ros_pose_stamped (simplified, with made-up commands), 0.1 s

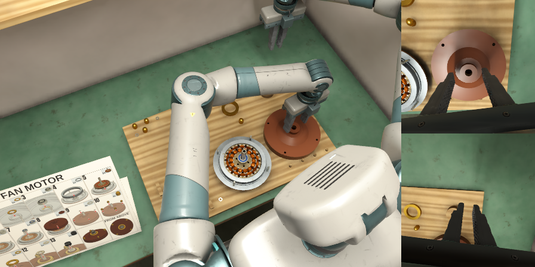R 679 -330 177, 0 0 -100, -9 -100 0, 19. L 417 -272 97, 0 0 -100, 11 -99 0, 58. Base. Camera 21 214 1128, 42 -16 -89, -41 -91 -3
right_pose: {position: {x: 0.6794, y: -0.3299, z: 0.1769}, orientation: {x: 0.999, y: -0.044, z: 0.001, w: 0.001}}
right_gripper: {position: 0.0187}
left_pose: {position: {x: 0.4168, y: -0.2717, z: 0.0965}, orientation: {x: -0.999, y: -0.053, z: 0.001, w: 0.002}}
left_gripper: {position: 0.0580}
base: {forward: 0.0000, left: 0.0000, turn_left: 0.000}

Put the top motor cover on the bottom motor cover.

right_pose: {position: {x: 0.6795, y: -0.3299, z: 0.1767}, orientation: {x: 0.999, y: -0.044, z: 0.001, w: 0.001}}
left_pose: {position: {x: 0.4166, y: -0.2720, z: 0.0729}, orientation: {x: -0.999, y: -0.053, z: 0.001, w: 0.002}}
